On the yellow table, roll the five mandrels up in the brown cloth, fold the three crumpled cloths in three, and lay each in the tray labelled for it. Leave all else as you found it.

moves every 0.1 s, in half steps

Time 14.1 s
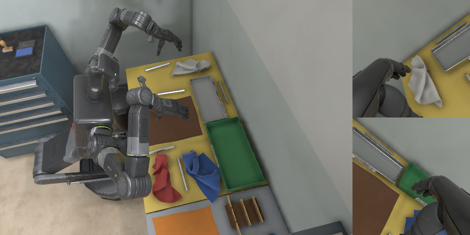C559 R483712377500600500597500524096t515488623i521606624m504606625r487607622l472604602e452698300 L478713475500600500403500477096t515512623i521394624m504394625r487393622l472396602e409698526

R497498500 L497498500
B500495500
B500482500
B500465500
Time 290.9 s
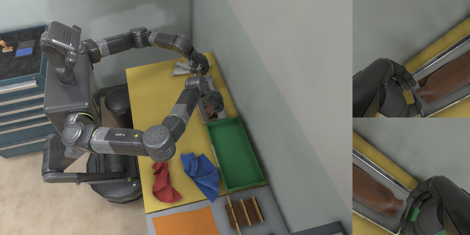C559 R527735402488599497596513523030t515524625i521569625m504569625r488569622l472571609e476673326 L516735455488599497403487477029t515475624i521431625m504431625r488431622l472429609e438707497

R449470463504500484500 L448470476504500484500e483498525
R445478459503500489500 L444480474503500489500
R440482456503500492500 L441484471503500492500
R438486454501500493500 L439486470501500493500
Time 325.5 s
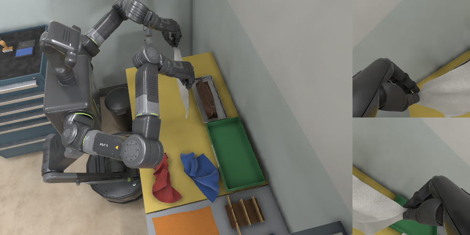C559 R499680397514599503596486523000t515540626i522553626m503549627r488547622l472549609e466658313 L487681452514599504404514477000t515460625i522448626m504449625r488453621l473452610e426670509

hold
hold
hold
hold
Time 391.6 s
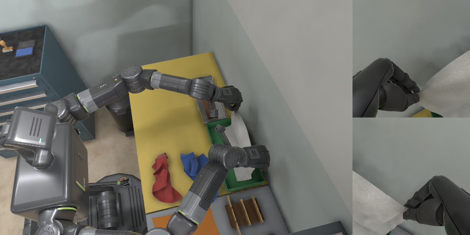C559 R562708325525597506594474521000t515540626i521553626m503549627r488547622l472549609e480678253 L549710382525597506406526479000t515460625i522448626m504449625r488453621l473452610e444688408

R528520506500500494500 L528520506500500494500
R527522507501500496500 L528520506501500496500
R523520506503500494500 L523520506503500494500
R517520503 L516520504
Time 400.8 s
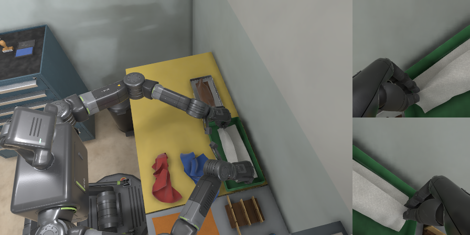C559 R555743323513599503597487522000t515540626i521553626m503549627r488547622l472549609e480692249 L542745381513599503403514479000t515460625i522448626m504449625r488453621l473452610e441703412

R524514504 L523512506
R523514506 L523510506
R524514504 L523510506
R524514507 L523510506
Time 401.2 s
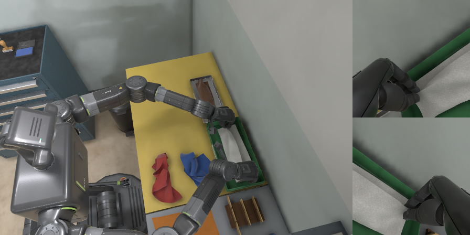C559 R560747324513599503597487522000t515540626i521553626m503549627r488547622l472549609e481694254 L547748382513599503403514479000t515460625i522448626m504449625r488453621l473452610e443704408

R525512506500500497500 L523510506500500497500
R524510507 L523508506
R523510506501502496500 L521508504501500496500
R520510506501502496500 L518506504
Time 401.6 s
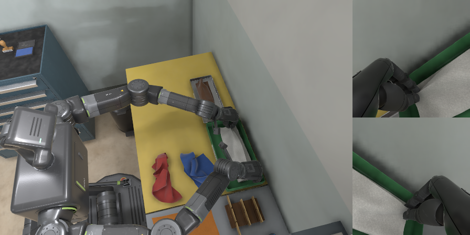C559 R565750325515599503597485521000t515540626i521553626m503549627r488547622l472549609e481696259 L552750383515599503403515479000t515460625i522448626m504449625r488453621l473452610e445705403

R518508504 L516506504500500497500
R516506504500500497500 L514502503500500497500
R513502502 L511502503
R508502503500500497500 L508500500500500497500
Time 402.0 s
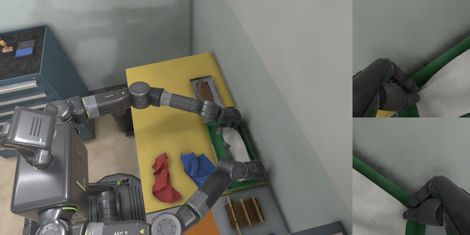C559 R568751326516599503596484521000t515540626i521553626m503549627r488547622l472549609e481698264 L555751384516599503404516479000t515460625i522448626m504449625r488453621l473452610e447705400

hold
L500498500
hold
hold
hold
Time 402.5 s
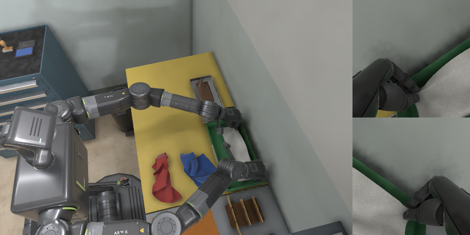C559 R569752326517599503596483521000t515540626i521553626m503549627r488547622l472549609e481698264 L555752384517599503404517479000t515460625i522448626m504449625r488453621l473452610e447705399

hold
hold
L496496501
hold
L496496501
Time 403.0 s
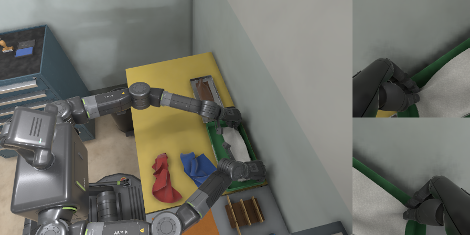C559 R569752326517599503596483521000t515540626i521553626m503549627r488547622l472549609e481698264 L555751384517599503404517479000t515460625i522448626m504449625r488453621l473452610e447705399

hold
hold
hold
hold
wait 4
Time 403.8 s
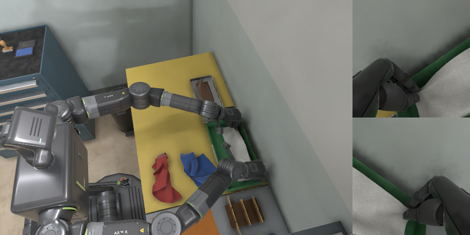C559 R569752326517599503596483521000t515540626i521553626m503549627r488547622l472549609e481698264 L555751384517599503404517479000t515460625i522448626m504449625r488453621l473452610e447705399

hold
hold
hold
Ri499490496
Rt502517494i499493497m501497497r500503500l499503500 Lt501487495i499507497m500501499r499497501l499497500
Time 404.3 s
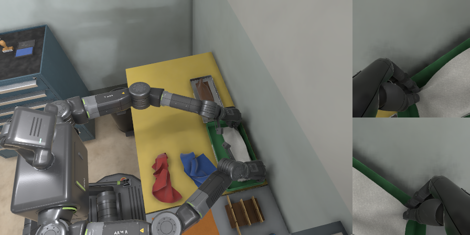C559 R569752326517599503596483521000t515540626i521553626m503549627r488547622l472549609e481698264 L555751384517599503404517479000t515460625i522448626m504449625r488453621l473452610e447705399

Rt501504498i500503500m501506499r500507500l499510501 Lt500498498i499497500m500494500r499490501l498489501
Rt500492499i500508500m501512500r500512500l500515500 Lt500507499i499489500m500489500r500485500l500485500
Rt501491498i500509499m501512500r500513500 Lt500510499i499489499m500488500r500489500l500488500
Rt500489498i500509498m500510499r500510500 Lt500511500i500490499r501492500l501494499
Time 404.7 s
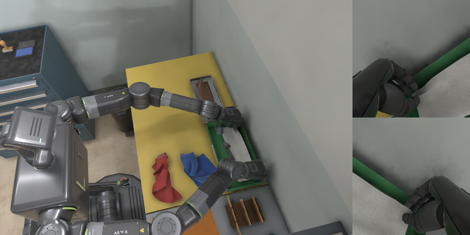C559 R569752326517599503596483521008t515536625i521558626m504559626r488558622l472562609e481698264 L555751384517599503404517479009t515465624i521440626m504440625r487440622l472438610e447705399

Rt500494499m500505499r500506500l500504500 Lt500505500i500496499m500497500r500496500l500496499
Rt500498500l500502500 Li500499500
Ll500498500
hold
Rm500499500
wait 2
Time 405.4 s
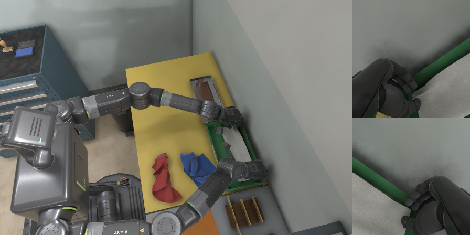C559 R569752326517599503596483521018t515530624i521564625m504563625r488564622l472566609e481698264 L555751384517599503404517479018t515470624i521436625m504437625r487436622l472434609e447705399

R497488497500498500500 L497488497
R496480499 L496478499501500499500
R494466497 L494466497
R492460497501500499500 L492462497
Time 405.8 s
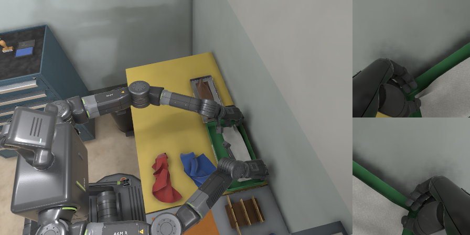C559 R569748326517599503596483522018t515530624i521564625m504563625r488564622l472566609e481697263 L555748384517598504404518479018t515470624i521436625m504437625r487436622l472434609e447704400

R490456496501500501500 L490458496
R490458496 L489456497e501474507
R489456497500500503500 L489458497500500503500e501474504
R487458496500500503500 L486460497499500504500
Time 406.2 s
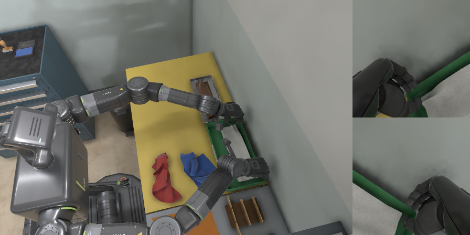C559 R568741326516599504596484522018t515530624i521564625m504563625r488564622l472566609e481693261 L554741383517598504404517479018t515470624i521436625m504437625r487436622l472434609e446700402

R486466497499500504500 L486466497497500506500
R489472497 L489470497499500504500
R490484499 L492482497
L494492497
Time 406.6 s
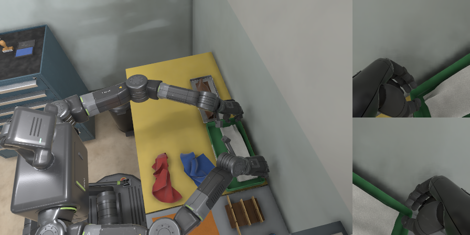C559 R566736325514599503597486522018t515530624i521564625m504563625r488564622l472566609e481690259 L552736383514599503403514479018t515470624i521436625m504437625r487436622l472434609e446697403

R497496500
hold
hold
R496490490501498501500t500495500i500505500m500506500r500506500l500506500 L483494489500496503500t500504500i500496500m500496500r500496500l500496500
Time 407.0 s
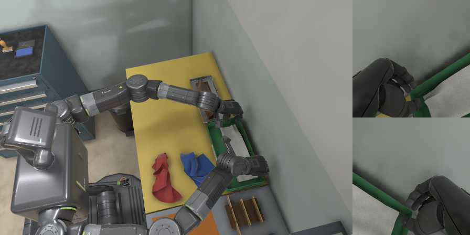C559 R566736325514599503597486522018t515530624i521564625m504563625r488564622l472566609e481690260 L552736383514599503403514478018t515470624i521436625m504437625r487436622l472434609e446697403

R492484480504498501500 L468490476499490504500
R488474465507498504500 L448484459499484504500
R483472457511496506500t500498500 L435486446499480507500
R482468450513496507500 L427488437497478508500e500490503
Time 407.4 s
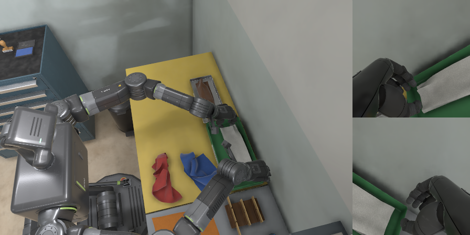C559 R564731319511599509596487523028t515525624i521569625m504569625r488570622l472571609e481688252 L542734375510599503406511468026t515473624i521432625m504433625r487432622l472431609e445697406

R479470450514496509500 L427492434496478510500
R476468450514498511500 L430496434497478508500
R474470450514498511500 L433502434497478508500
R471470450515498513500 L434516433497480508500
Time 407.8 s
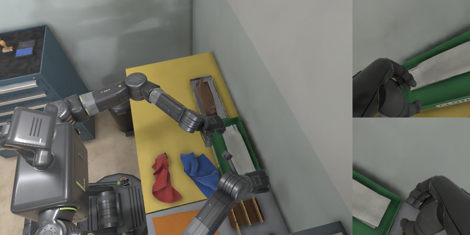C559 R560727311505598517597491524029t515525624i521569625m504569625r488570622l472571609e479688239 L530734364506600502410506456026t515474624i521432625m504433625r487432622l472431609e446696405

R471474453518498513500 L437532436497480508500
R469476454518498516500 L441548437499482507500e512524472
R468478459517500514500 L447556440497484506500e510528470
R472482466514500514500 L459550453497488503500e509526475
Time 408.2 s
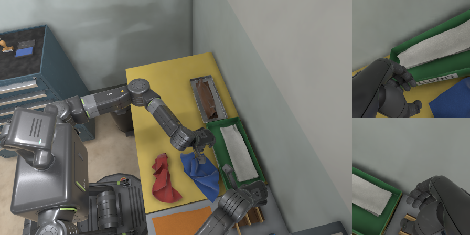C559 R554722302496596528597497524029t515525624i521569625m504569625r488570622l472571609e475688228 L519742352501600501416502445026t515474624i521432625m504433625r487432622l472431609e448700400

R476486476511500511500 L469542466497490503500
R486492489 L483522483
L492510494
hold
